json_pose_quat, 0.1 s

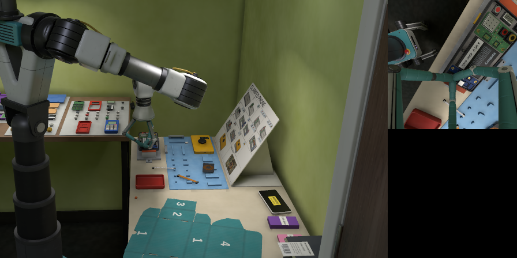R 429 -144 825, 1 0 -100, 68 -73 1, 0, tips 0 -5 166, 6 4 167, -5 3 167. Base. Camera -913 -1261 1677, 77 50 -39, 56 -82 4
{"arm": {"position": [0.429, -0.144, 0.825], "rotation": [0.002, 0.930, 0.366, 0.003], "gripper": 0.000, "thumb": [0.000, -0.005, 0.166], "index": [0.006, 0.004, 0.167], "middle": [-0.005, 0.003, 0.167]}, "base": [0.000, 0.000, 0.000]}

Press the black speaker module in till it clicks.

{"arm": {"position": [0.430, -0.145, 0.810], "rotation": [0.002, 0.931, 0.366, 0.002], "gripper": 0.018, "thumb": [0.000, 0.015, 0.152], "index": [-0.018, -0.010, 0.148], "middle": [0.019, -0.011, 0.148]}}
